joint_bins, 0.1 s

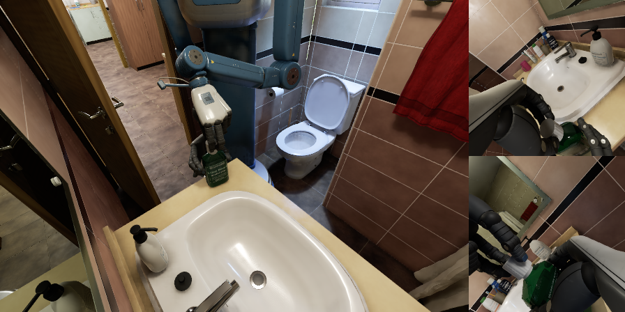R joints -22 -1 -26 85 49 37 35, 528 -7 120, 83 55 -8, 56 -83 -1, 91, tips 22 9 179, 29 126 180, 5 117 178, -17 122 173, -40 146 146. L joints 9 5 -51 112 -29 -109 75, 524 -6 214, 0 1 -100, -81 -58 0, 31, tips 22 -39 176, 34 -92 178, 9 -92 177, -15 -61 79, -31 -59 72. Torso joints 722. Camera 1112 163 699, -73 -11 -68, -10 99 -5

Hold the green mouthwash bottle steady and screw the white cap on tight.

128 128 128 128 128 128 128 143 128 128 128 128 128 128 128 128 128 128 128 128 128 128 128 127 130 128 129 130 131 127 31 128 128 128 128 128 128 128 128 128 128 128 128 128 128 128 128
